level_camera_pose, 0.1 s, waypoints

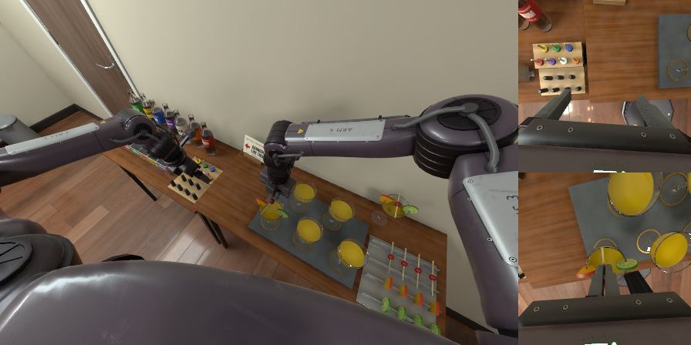R 60 598 324, 1 100 0, 80 -1 -61, 3. L -234 577 411, 19 96 23, 78 0 -62, 110. Base. Camera 819, 0 82 58, 100 0 0
R515649331501600500580499439003 L442644353519596523578500438110 B500500500

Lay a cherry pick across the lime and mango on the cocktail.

R515655331500600500585500448004
